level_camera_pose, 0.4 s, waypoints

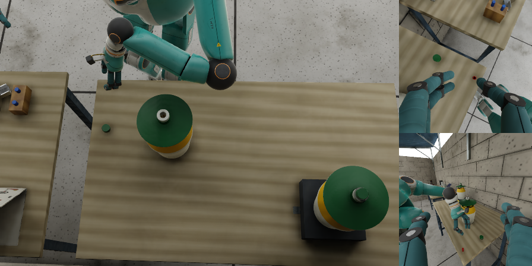R -530 932 699, 81 8 -58, -58 -2 -82, 126, tips 0 -75 146, 12 74 147, -12 74 147. L -348 1175 585, -38 91 -15, -37 0 93, 40, tips 0 29 146, 12 -28 147, -12 -28 146. Base. Camera 1318, -4 95 32, 100 4 0
R368733425581508442442498418126t500500500i500500500m500500500 L413794396462591485463500593040t500500500i500500500m500500500 B500500500

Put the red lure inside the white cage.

L410816405471595491470500595039
